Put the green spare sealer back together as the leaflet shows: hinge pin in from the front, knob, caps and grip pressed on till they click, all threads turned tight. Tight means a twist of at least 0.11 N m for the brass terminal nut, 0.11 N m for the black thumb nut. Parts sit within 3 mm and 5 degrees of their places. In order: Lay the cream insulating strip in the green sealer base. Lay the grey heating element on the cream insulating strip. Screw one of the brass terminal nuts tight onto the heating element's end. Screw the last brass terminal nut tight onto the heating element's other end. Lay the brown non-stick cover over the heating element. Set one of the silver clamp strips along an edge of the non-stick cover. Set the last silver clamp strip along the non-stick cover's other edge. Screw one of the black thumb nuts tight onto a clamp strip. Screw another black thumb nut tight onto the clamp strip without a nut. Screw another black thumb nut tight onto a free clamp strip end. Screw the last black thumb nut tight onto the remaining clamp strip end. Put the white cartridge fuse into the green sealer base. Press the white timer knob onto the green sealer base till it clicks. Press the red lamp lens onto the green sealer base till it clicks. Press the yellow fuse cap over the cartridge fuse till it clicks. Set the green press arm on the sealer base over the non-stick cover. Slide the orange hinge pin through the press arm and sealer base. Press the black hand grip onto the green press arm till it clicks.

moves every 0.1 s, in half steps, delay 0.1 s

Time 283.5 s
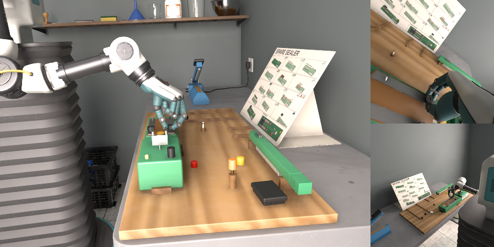C515 R488553449500600500599501486009t514534624i524560625m507557625r490542556l478541551e385516447

R500496507498620501500t508530487m498487494r499501499l500501500
R503496508498620501500
R503496508500620500500
R505496507497620499500t505524491i497486495m499491496
R505496504498620501500t501508498i499495499m500497499
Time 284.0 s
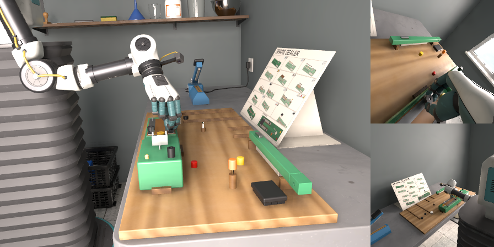C515 R487553449500600501548501412009t515534624i524560625m506555625r489543556l478542551e396518472

R505494504498604501500t500499500i500501500m501502500
R504492502498528501500t500497500i500503500m501503500
R502492503500446500500t501496500i500506500m500504499
R499492503500396500500t501495500i500508500m500508499r501498504l500500502
R497492502499380498500t501496500i500504500m499508499r500499503l501498505
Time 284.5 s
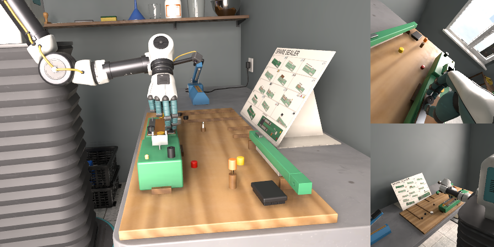C515 R488553450499600501515501401018t514530624i524564625m507561626r489543556l478542551e407514477

R497496502499378498500t501499500i500501500m500507499r500498507l501496505
R498498501502380499500m500501500r500499504l501498505
R498498501502382499500l500500503
R498496501502382499500m500498501r500500502l500500503
R498496501502386499500r500500502
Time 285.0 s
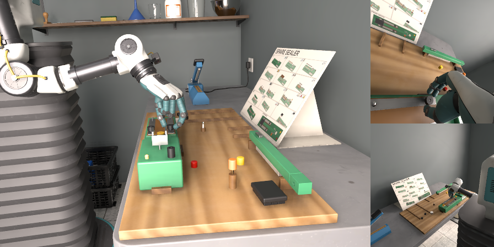C515 R488553449499600500593500464024t515528624i524566625m507567625r490540562l478539558e387519460

R498496501502392499500r500500502
R498498501503398501500r500500502
R498498501503406501500r500500502
R500498500503408501500
R501496502503410501500
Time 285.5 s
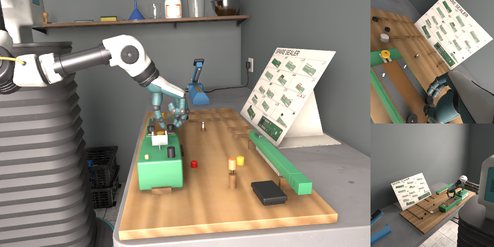C515 R488553449500600499586500551024t515528624i524566625m507567625r490540566l478539559e388510436

R500498500501410502500
R500500500501410502500
R498500501501406502500
R499498503501404502500t500505500i500495500m500495500
R499496503501402502500
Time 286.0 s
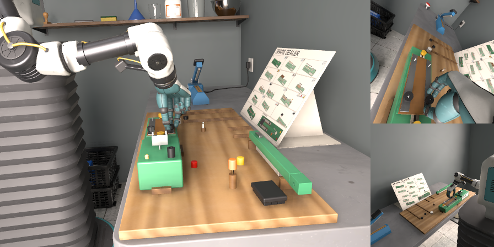C515 R488553449500600499524501597024t515528624i524566625m507567625r490540566l478539559e405503435

R499496503501408502500i500494500m500494500
R498494504501440502500t500504500i500499500m500494500
Rt500504500m500494500
R496496501498494501500t499500500m500494500
R496496501t500507498i499495499m500497498
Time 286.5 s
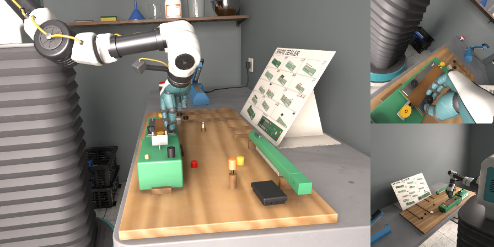C515 R489553449500600500472500596013t516532625i524562626m507559626r490540566l478539559e423497446

Rt501519493i498489497m499492495r500500497l501501498
R497498499498522501500t501517495i498491498m499494496
R497498499500558500500t501519493i498491497m499492496r500500497l501501497
R496496501500586500500t502521492i498490496m500491495r500500497l501500498
R497496502500596500500t502523491i498487495m500489495r500500497l501500498
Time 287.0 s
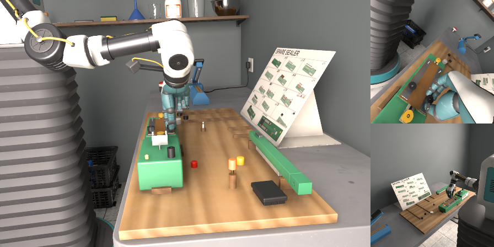C515 R488553449500600500496500600010t515534624i524560626m506558625r490540563l479540557e418499443

R497496502500596500500t504526489i498486495m499487494r500500497l500500498
R497496502501596497500t505529487i497485494m499486493r500500497l500500498
R496496505501594497500t505530486i497485494m499485492l500500498
R498496504499592498500i497484494r500501497l500501498
R499496506500590500500l500501498
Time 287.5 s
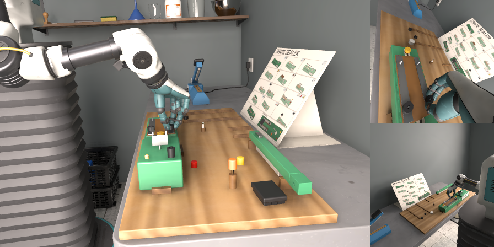C515 R488553449499600500570501571009t515535624i524560625m506558625r490540559l479540554e395506432

R499496506500592500500
R499496506499596498500
R499496506499602498500i496485494r500501499l500501499
R499496506499608498500
R501496504498614501500
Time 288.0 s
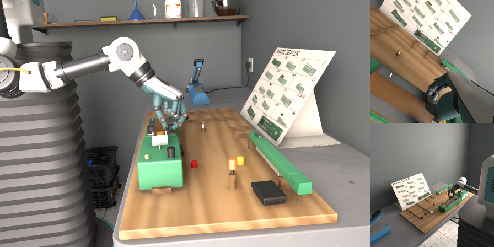C515 R488553449499600501600501495009t514535624i525559625m506558625r490541557l478541552e385515445

R501496504498618501500t506530486r499501499
R501496504497620499500
R502496503497620499500
R502496503498620501500
R502496503498620501500t503516494i498492497m499493496
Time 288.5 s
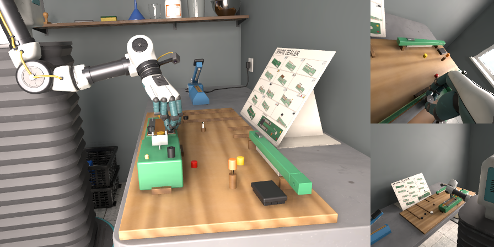C515 R488553449500600501557501418009t515534624i524559625m506558625r490542556l478542551e394519471

R502496503498618501500t500501500i501500500m500500501
R502494503t500498500i500502500m500502500
R501492502498484501500t500496500i500504500m501504500
R498492501498414501500t502494500i500507500m500507499r500499502l500499501
R496492501500384500500i499505500m500507500r501497503l501498505
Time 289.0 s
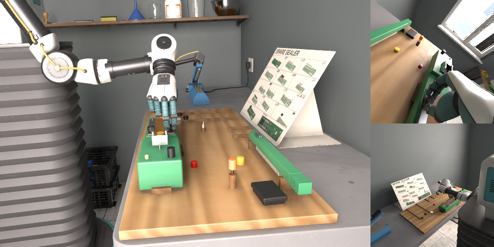C515 R488553450500600500505500400016t514531624i525562625m506561625r490542556l478542551e408513478

R497494502500380500500t501497500r500499506l500499503
R498496501500380500500m500501500r500499504l501498504
R498496501500380500500r500500503l501498503
R498496501502380499500r500500502
R498496501502382499500r500500502l500500502
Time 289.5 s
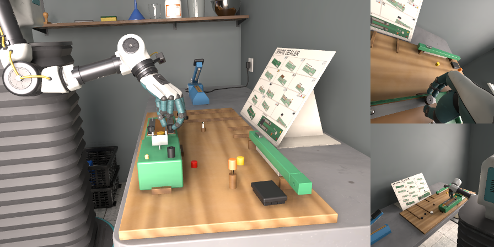C515 R488553449499600500589501454024t515527624i524566625m506567625r490540562l479539557e389519463

R498496501502388499500r500500502
R499496503502394499500r500500502l500500501
R499498503503402501500r500500502l500500502
R500498500503406501500r500500502
R500496500503410501500
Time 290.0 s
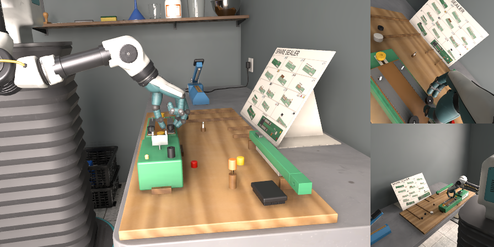C515 R488553449499600499590501544024t515527624i524566625m506567625r490540565l478539559e387511438

R500498500503410501500
R501500502503410501500
R501500502503408501500
R501498502501406502500
R500496500501402502500t500504500i500495500m500495500
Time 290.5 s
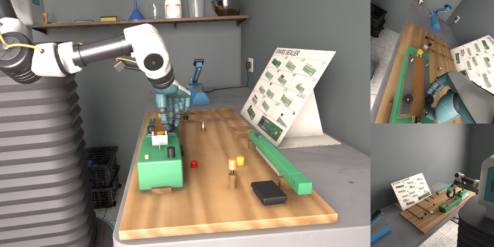C515 R488553449500600499540500592024t515527624i524566625m506567625r490540566l478539560e402504434

R498496501501402502500
R498494504501422502500t500504500i500495500
R498494504498458501500t500504500i500499500m500495500
R496494501498486501500i500501500m500495500
Rt500499500m500495500
